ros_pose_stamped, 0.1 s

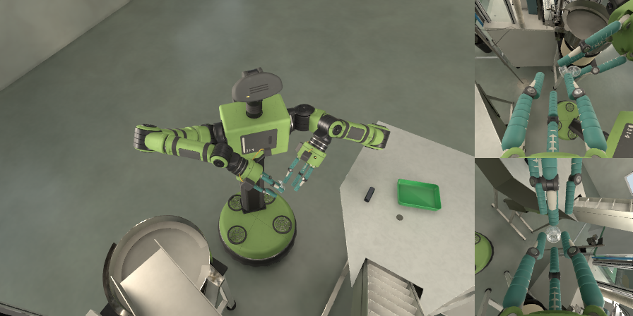R 426 -9 191, 41 71 -57, 49 35 79, 29. L 422 46 203, 45 -65 -61, -46 -75 47, 39. Camera 943 -189 1160, -57 6 -82, 20 98 -7
right_pose: {position: {x: 0.4259, y: -0.0094, z: 0.1908}, orientation: {x: 0.338, y: 0.820, z: 0.458, w: 0.064}}
right_gripper: {position: 0.0290}
left_pose: {position: {x: 0.4219, y: 0.0462, z: 0.2030}, orientation: {x: 0.884, y: -0.151, z: 0.309, w: 0.317}}
left_gripper: {position: 0.0389}

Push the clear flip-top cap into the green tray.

right_pose: {position: {x: 0.4258, y: -0.0094, z: 0.1906}, orientation: {x: 0.338, y: 0.820, z: 0.458, w: 0.064}}
right_gripper: {position: 0.0234}
left_pose: {position: {x: 0.4181, y: 0.0319, z: 0.2080}, orientation: {x: 0.884, y: -0.151, z: 0.309, w: 0.317}}
